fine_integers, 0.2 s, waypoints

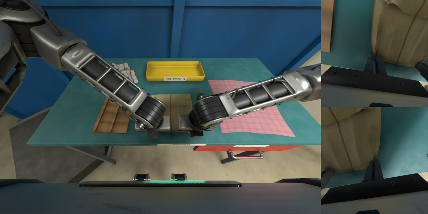R 295 -118 875, 21 0 -98, 1 -100 0, 3. L 294 25 875, 21 0 -98, 1 -100 0, 8. Base. Head 0 55. Camera 111 0 1298, 57 0 -82, 0 -100 0
29523,-11774,87514,-31219,-114,-3305,273,29386,2523,87509,31239,115,3326,788,0,0,0,-15,9597

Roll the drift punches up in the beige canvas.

29944,-11775,88518,-31246,-114,-3032,560,29806,2522,88413,31268,115,3053,696,-2,-3,-5,-15,9588
